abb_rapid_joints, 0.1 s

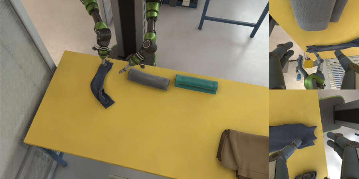R joints -36 -8 93 -20 -64 -133, 364 -34 843, -20 3 -98, -97 10 21, 65, tips 0 -42 146, 12 40 147, -12 40 147. L joints 8 -15 93 60 -53 144, 411 107 878, -2 -62 -78, 97 -20 14, 106, tips 0 62 146, 12 -60 147, -12 -60 146. Torso joints 779. Base. Camera 1323 444 2328, -45 -14 -88, -24 97 -3
T_ROB_R: MoveAbsJ [-35.9,-8.4,93.4,-20.2,-64.4,-132.7], vmax, fine, tool0;
T_ROB_R: g_MoveTo 64.8;
T_ROB_R: Set_thumb [0.0,-41.5,145.6];
T_ROB_R: Set_index [11.5,40.3,146.9];
T_ROB_R: Set_middle [-11.5,40.5,146.8];
T_ROB_L: MoveAbsJ [8.5,-14.8,93.2,60.1,-52.7,144.1], vmax, fine, tool0;
T_ROB_L: g_MoveTo 105.5;
T_ROB_L: Set_thumb [0.0,62.3,145.5];
T_ROB_L: Set_index [11.5,-60.4,146.5];
T_ROB_L: Set_middle [-11.5,-60.3,146.5];
Set_torso [778.9];
Set_base [0.0,0.0,0.0];

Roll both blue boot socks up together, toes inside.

T_ROB_R: MoveAbsJ [-35.8,-7.9,91.1,-20.5,-62.7,-132.2], vmax, fine, tool0;
T_ROB_R: g_MoveTo 65.1;
T_ROB_R: Set_thumb [0.0,-41.8,145.7];
T_ROB_R: Set_index [11.5,40.7,146.9];
T_ROB_R: Set_middle [-11.5,41.4,146.7];
T_ROB_L: g_MoveTo 106.0;
T_ROB_L: Set_thumb [0.0,62.4,145.1];
T_ROB_L: Set_index [11.5,-60.8,146.3];
T_ROB_L: Set_middle [-11.5,-60.7,146.3];
Set_base [-0.1,0.0,0.0];
